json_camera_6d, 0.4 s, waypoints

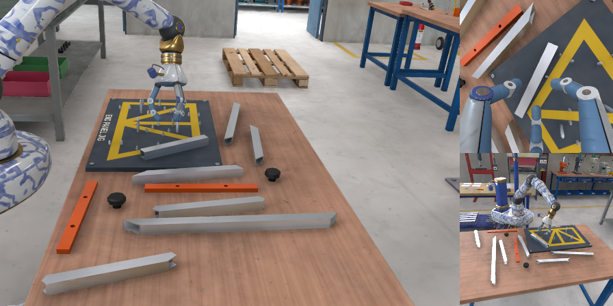R -170 -105 1373, -2 100 4, -53 -4 85, 55, tips 0 -36 147, 31 18 147, -31 18 147. Base. Camera 604, 6 -91 -42
{"arm": {"position": [-0.170, -0.105, 1.373], "rotation": [-0.850, 0.008, -0.527, -0.527, -0.043, 0.849], "gripper": 0.055, "thumb": [0.000, -0.036, 0.147], "index": [0.031, 0.018, 0.147], "middle": [-0.031, 0.018, 0.147]}, "base": [0.000, 0.000, 0.000]}

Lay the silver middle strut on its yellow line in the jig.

{"arm": {"position": [-0.153, -0.095, 1.373], "rotation": [-0.803, 0.167, -0.572, -0.593, -0.323, 0.738], "gripper": 0.055, "thumb": [0.000, -0.035, 0.147], "index": [0.031, 0.018, 0.147], "middle": [-0.031, 0.018, 0.147]}, "base": [0.000, 0.000, 0.000]}
